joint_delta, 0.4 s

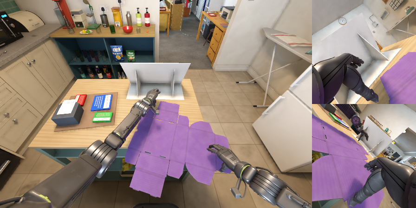R joints -50 59 5 132 12 -21 34, 332 -271 908, 27 11 -96, 88 36 29, 81, tips 13 -11 103, 18 89 104, 3 90 105, -11 90 102, -24 88 86. L joints 39 0 -34 52 4 -15 17, 709 -6 922, 53 -21 -82, -76 31 -57, 81, tips 12 10 103, 18 -89 104, 3 -90 105, -11 -90 102, -24 -88 86. Torso joints 822. Base. Head 0 47. Camera 132 -2 1492, 68 0 -73, 0 -100 0

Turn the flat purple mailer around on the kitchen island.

R502494489489495507495499t500500500i500500500r500500500l500500500 L510485505450489538498500t500500500 B500500500
